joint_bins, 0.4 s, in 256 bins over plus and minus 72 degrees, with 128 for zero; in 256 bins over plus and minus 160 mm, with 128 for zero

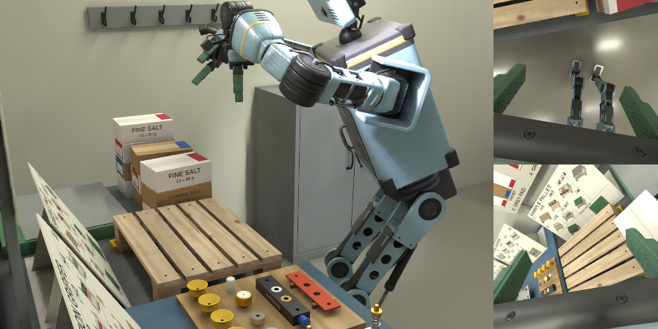R joints 128 11 -79 92 66 -59 95, 565 128 1216, 60 59 -54, 17 -75 -63, 110. L joints 127 42 -71 101 -74 115 -116, 459 218 1164, 0 0 -100, 0 -100 0, 110. Torso joints 430. Base. Camera 521 1721 1453, -5 -95 -31, -100 6 -1

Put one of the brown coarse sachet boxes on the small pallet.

130 122 129 122 155 100 154 255 128 128 128 128 128 128 128 255 127 128 128 128
